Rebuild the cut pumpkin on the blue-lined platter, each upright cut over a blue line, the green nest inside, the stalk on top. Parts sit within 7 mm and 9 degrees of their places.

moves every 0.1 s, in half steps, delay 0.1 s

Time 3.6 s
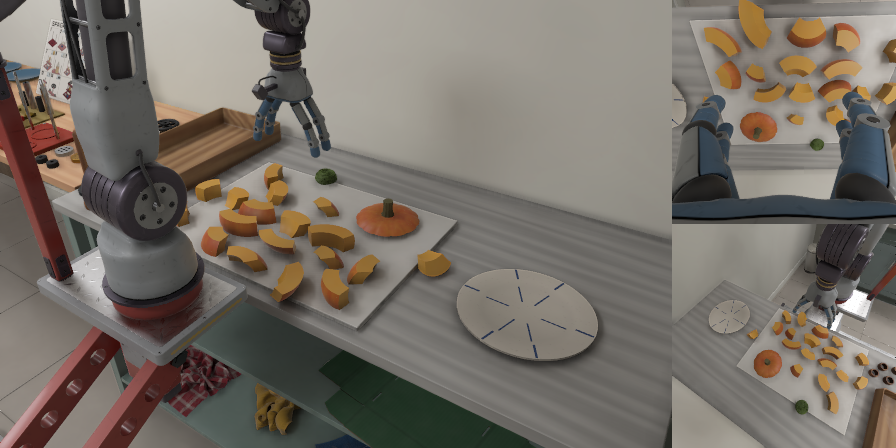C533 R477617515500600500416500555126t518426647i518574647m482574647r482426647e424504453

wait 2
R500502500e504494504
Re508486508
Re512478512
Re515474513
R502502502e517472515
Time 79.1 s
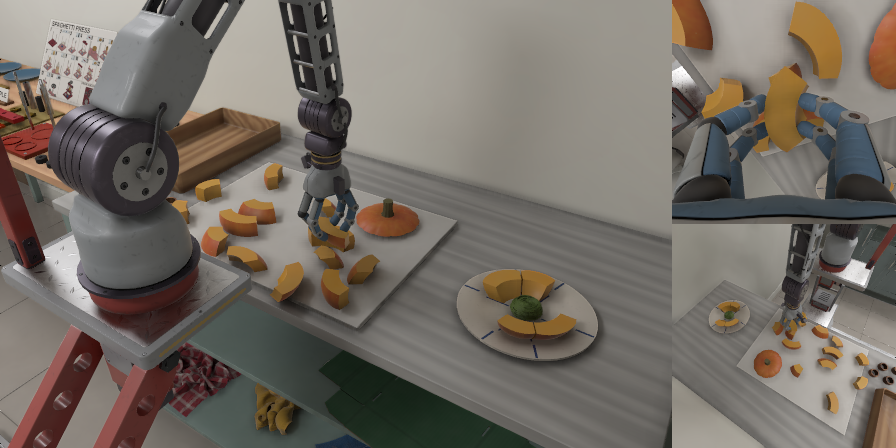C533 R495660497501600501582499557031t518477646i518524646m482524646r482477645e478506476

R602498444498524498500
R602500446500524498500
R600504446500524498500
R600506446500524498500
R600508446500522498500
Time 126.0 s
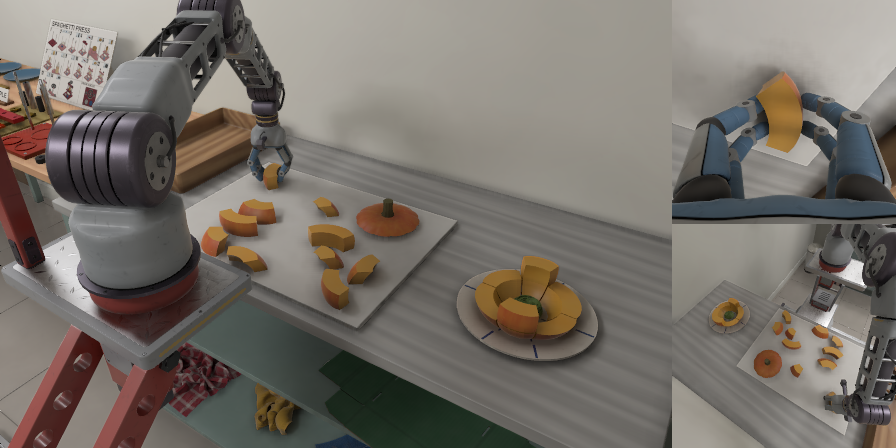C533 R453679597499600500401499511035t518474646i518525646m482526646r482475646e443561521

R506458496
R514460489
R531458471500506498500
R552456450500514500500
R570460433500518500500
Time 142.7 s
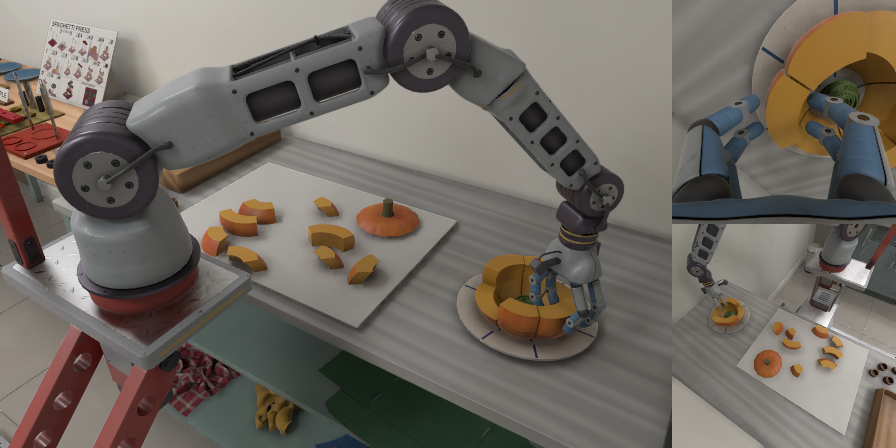C533 R601672443501600496455504589052t519466646i518534646m482534646r482466646e529548433

R500466500
R496456502
R490462506t500499500i500501500m500501500r500499500
R471466523500504500500
R447472540500510500500t500498500i500502500r500498500
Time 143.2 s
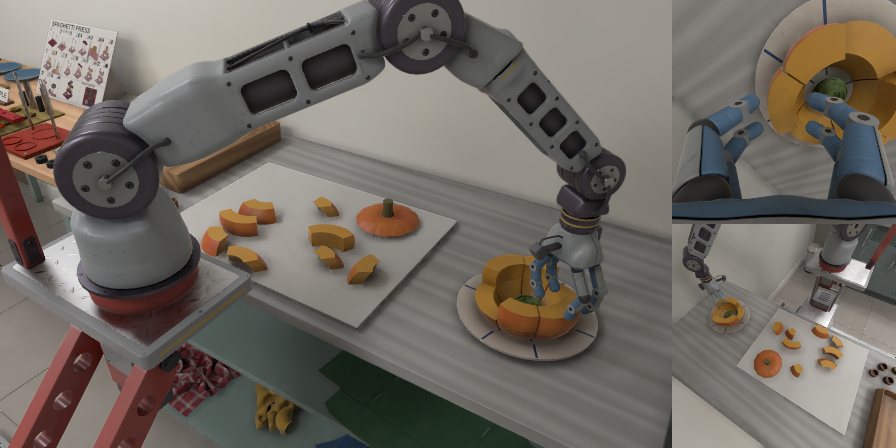C533 R600664443501600496455504589053t519466646i518534646m482534646r482466646e527542433

R426476557502514500500
R414482565502518500500i500501500
R409488569502520500500
R407492570500520502500
R407496570500520502500
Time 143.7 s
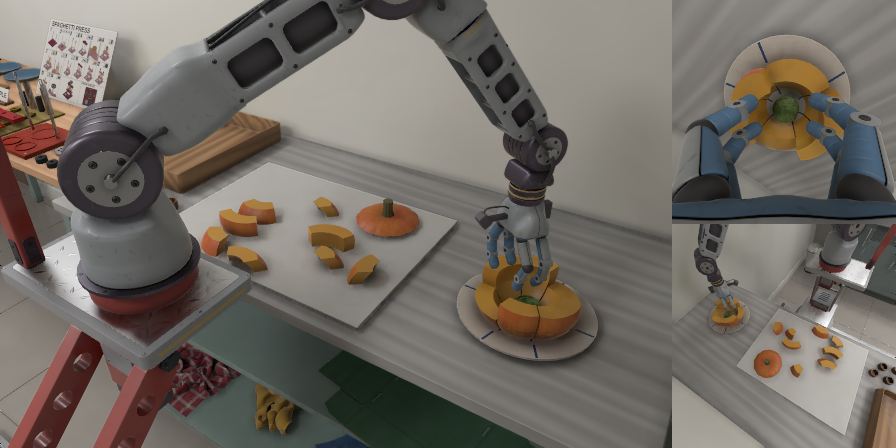C533 R579659459502600497468504595056t519464646i518536646m482535646r482464646e518527442

R407496572502520502500
R407500572502522500500
R407502570502522500500
R407504572502520502500
R407504570502520502500
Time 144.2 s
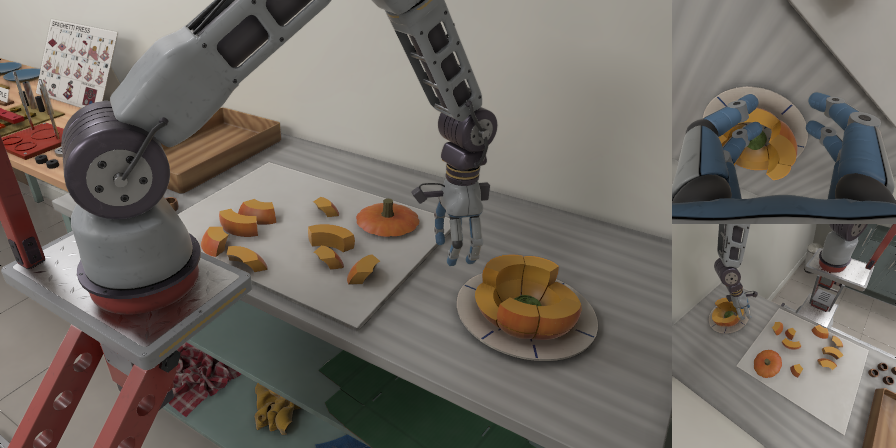C533 R555658477501600497486503599056t519464646i518536646m482535646r482464646e507518453

R407506572502520502500
R407508570500520500500
R407510570500520500500
R407510570502520500500
R409512569502520502500
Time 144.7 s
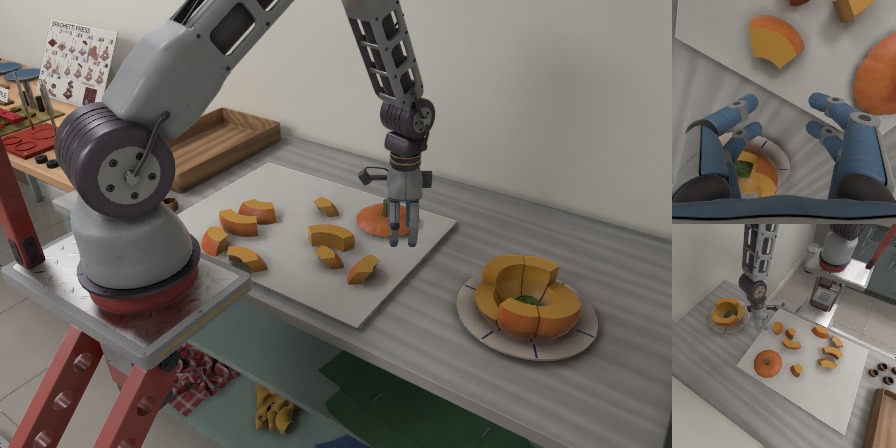C533 R531660495500600498504502600056t519464646i518536646m482535646r482464646e496514467

R409516571502520502500
R409520571502520500500
R409520569502520500500
R412524565502520500500
R420526559502518500500
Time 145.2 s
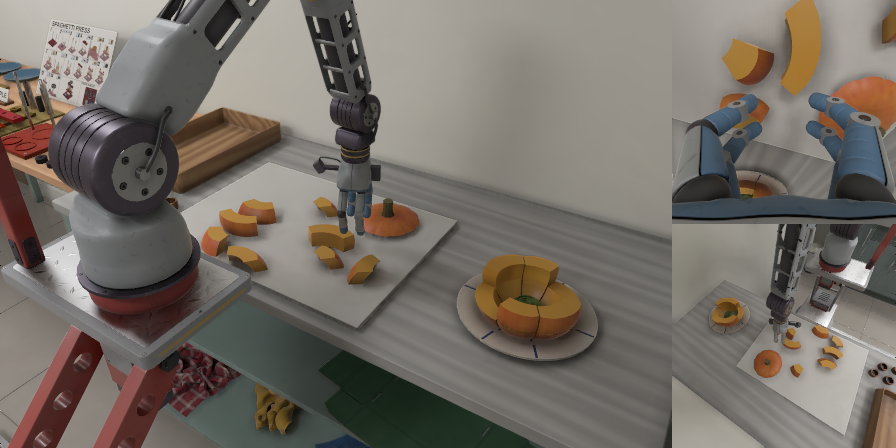C533 R507665513500600499522501597056t519464646i518536646m482535646r482464646e483515481

R438524546502514500500
R459518532502508502500
R481510515500504502500
hold
R500500500
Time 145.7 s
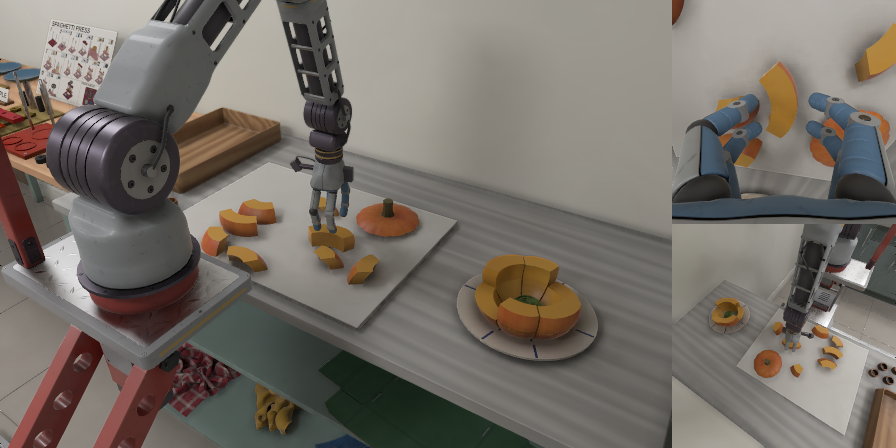C533 R496669521500600500531500595056t519464646i518536646m482535646r482464646e476519490

hold
R500502500
R502510500
R504522500
R504534500
R502538502t500501500i500498500m500499500r500501500
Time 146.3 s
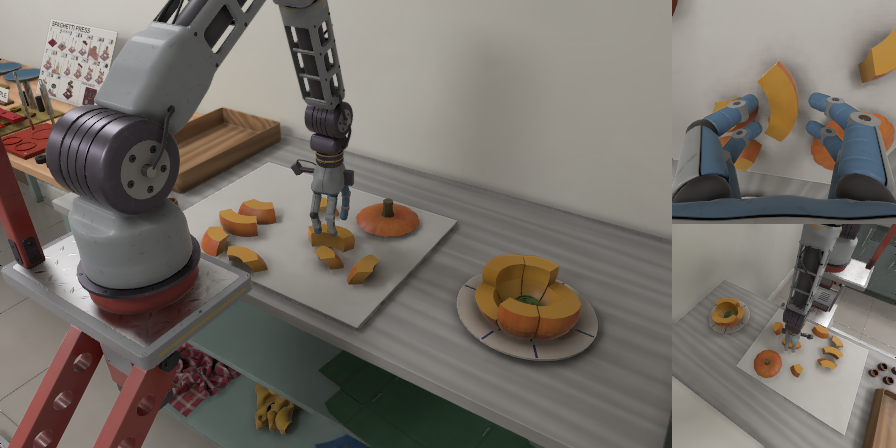C533 R496672521500600500531500595056t519464646i518536646m482535646r482464646e477521491

R500536502t500505500i500495500m500496500r500505500
R500530500
Rt500504500i500495500m500496500
R502506500t500504500i500495500m500496500r500504500
R500500500t500504500i500495500m500496500r500504500
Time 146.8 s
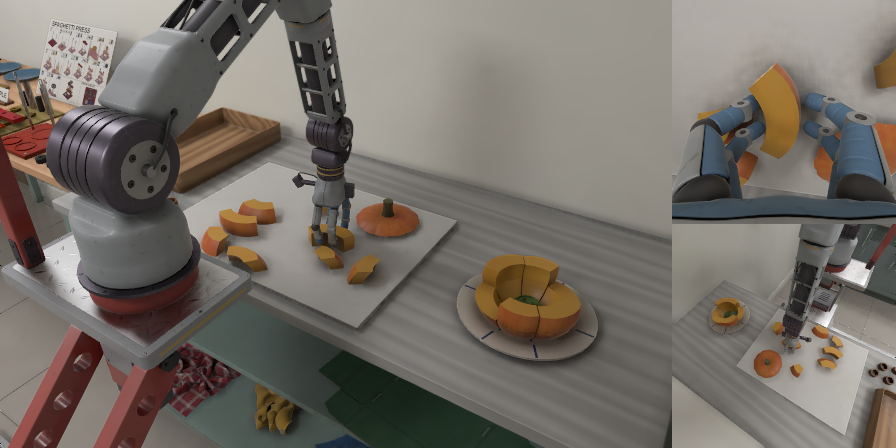C533 R496679521500600500531500595045t519469646i518530647m482531646r482469646e479527494

Rt500504500i500495500m500496500r500504500
Rt500504500i500495500m500496500r500504500
Rt500499500i500499500m500496500r500504500
Ri500501500m500500501r500499500
Rt500505499i500492498m500494499r500507499
Rt500512497i500484495m500486496r500515496
Rt500515496i500478493m500480493r500521493
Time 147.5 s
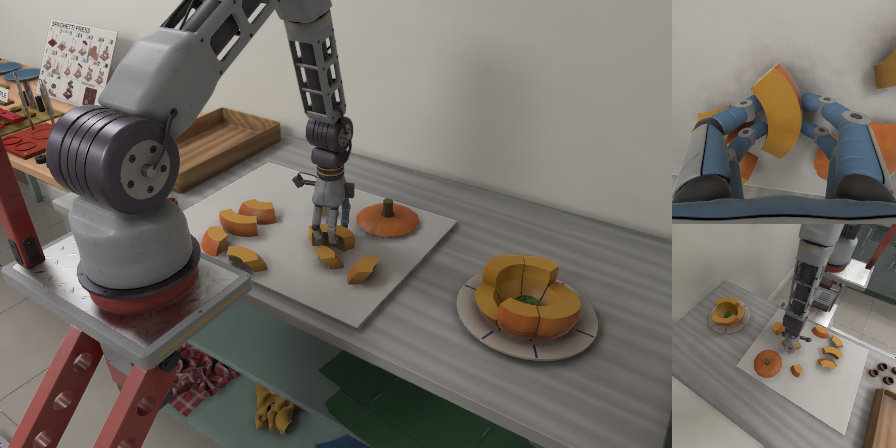C533 R496679521500600500531500595037t519473646i518526647m482526647r482473646e479527494

R500498500
R500484500r500519494
R502468500
R504456498
R512452494500504500500
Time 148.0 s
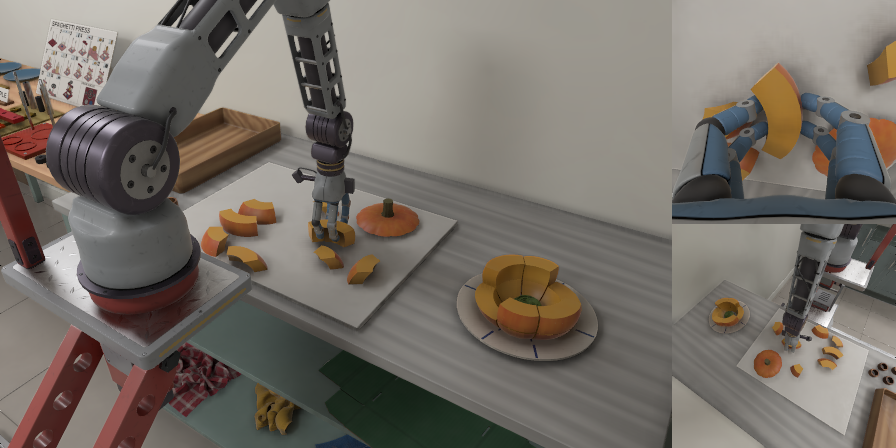C533 R496675521500600500531500595035t518474646i518525646m482525646r482474646e478525493

R533446483500510500500
R557442472500518500500
R577446461500524500500
R586454457500528500500
R594466452500528500500
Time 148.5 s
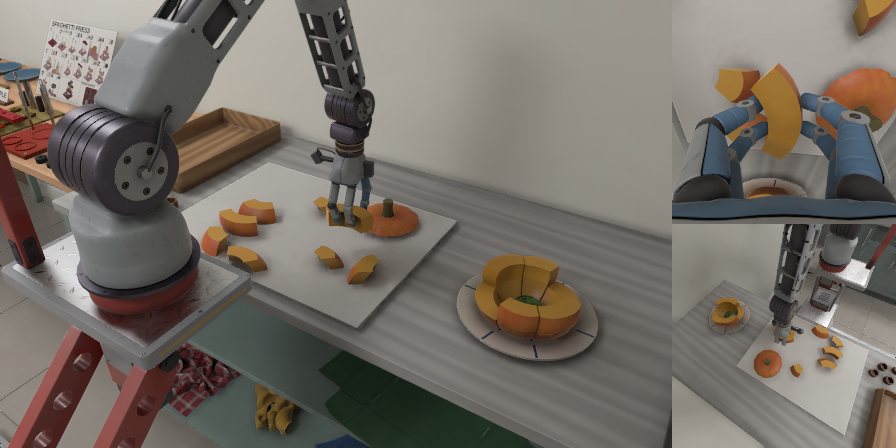C533 R509662515500600500544500590035t518474646i518525646m482525646r482474646e481515483

R596472450500528500500
R598478450498530500500
R600480450498530500500
R600484450500528500500
R600486450500528500500
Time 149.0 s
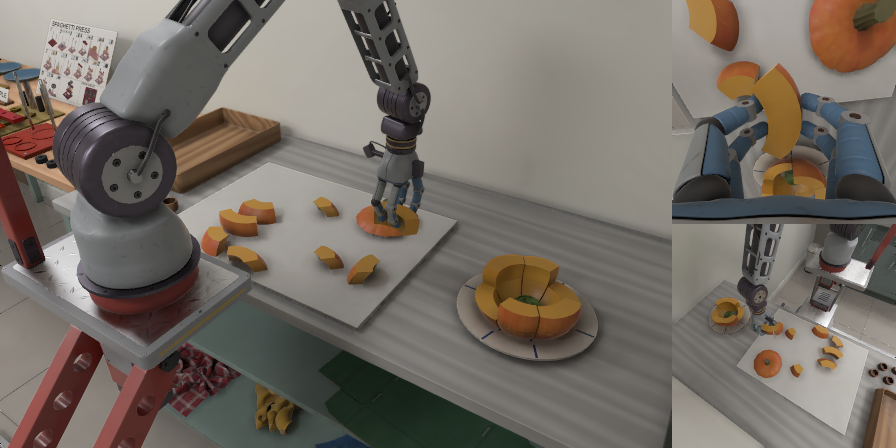C533 R534656502499600500565501576035t518474646i518525646m482525646r482474646e492514470

R600488450500528500500
R600492450500528500500
R600494448500530498500
R600496450498530498500
R600496448498528500500
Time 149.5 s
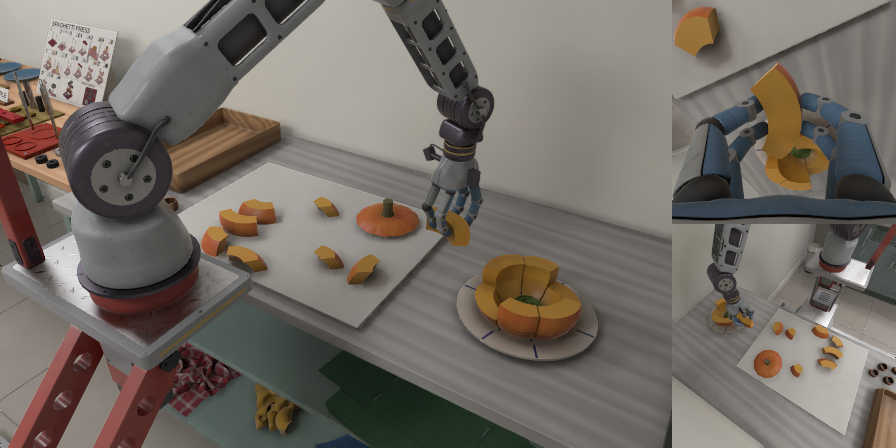C533 R560653490499600500583501556035t518474646i518525646m482525646r482474646e504519460

R600498450500528500500
R600500448500528500500
R600502450500528500500
R600506450500528500500
R598506450500530498500
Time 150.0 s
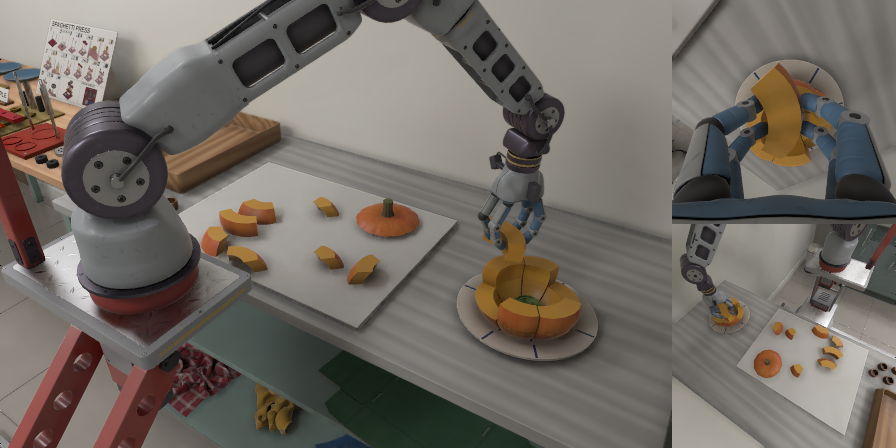C533 R586654477498600500594502534035t518474646i518525646m482525646r482474646e516530451

R600508450500530498500
R598512450500528498500
R594518452500526500500
R584520457500524500500
R563522468500518498500
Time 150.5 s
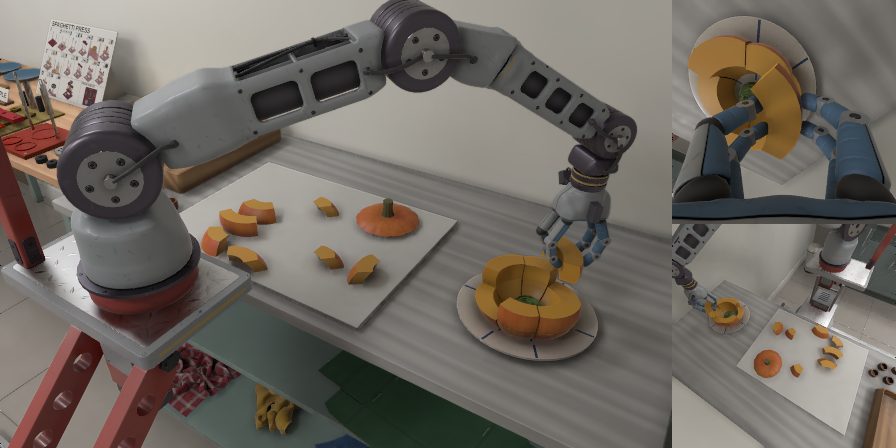C533 R611657464498600501600502510035t518474646i518525646m482525646r482474646e528551443

R539522481500512498500
R518512493
hold
hold
hold
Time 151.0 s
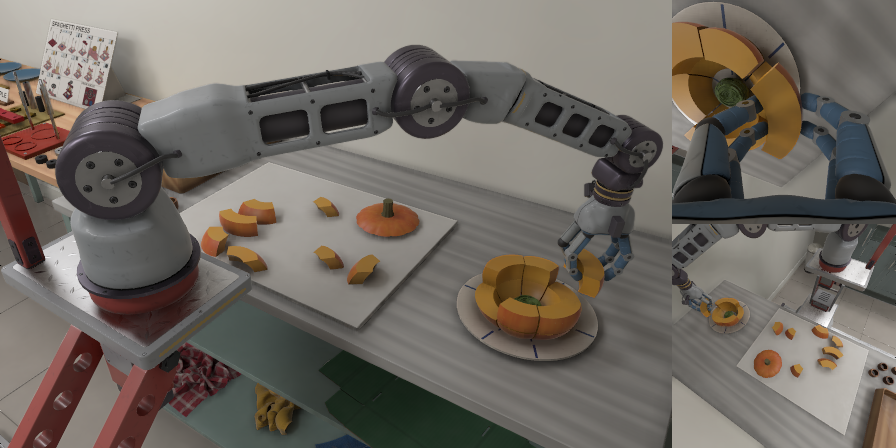C533 R618660461498600501600502502035t518474646i518525646m482525646r482474646e532567440

R498512500500500498500
R492524498500502496500
R488534498
R484534499
R484538501
